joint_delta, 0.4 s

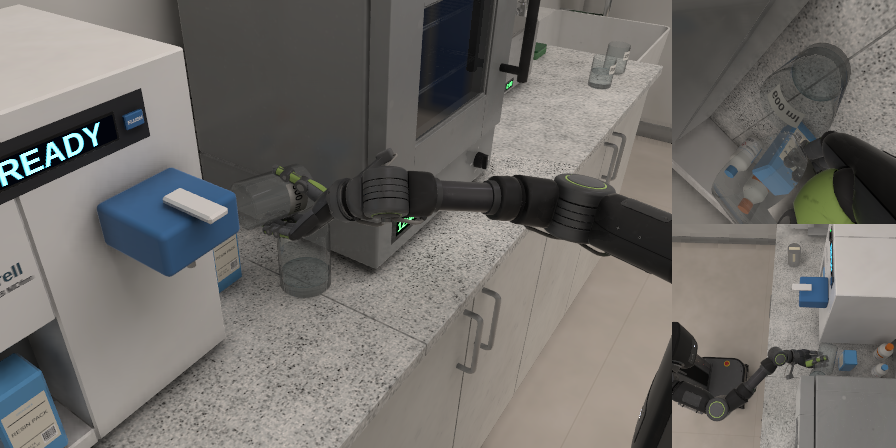R joints 83 27 106 78 34 55 54, 723 -32 211, 97 11 20, 19 4 -98, 74, tips 16 5 114, 25 97 110, 6 94 114, -12 94 111, -28 90 95. Torso joints 780. Camera 117 624 747, 50 -67 -56, -81 -59 -1

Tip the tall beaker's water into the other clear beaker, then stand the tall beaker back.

R536482440532484576406485t502527499i500491502m500489500r500495501l500501500 T501
